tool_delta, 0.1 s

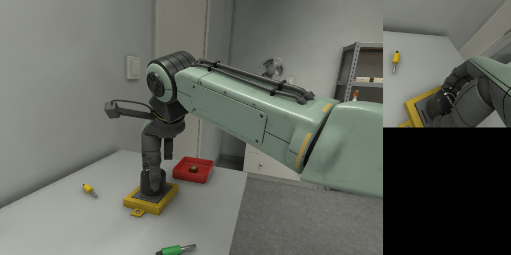R -77 237 494, 0 100 0, -24 0 97, 50, tips 19 20 149, 31 89 150, 8 89 150, -14 52 68. Camera 296, 1 23 97, 100 -6 0

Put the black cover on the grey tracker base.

R501501501500500530485t502525496i499487498m500488497r500500500
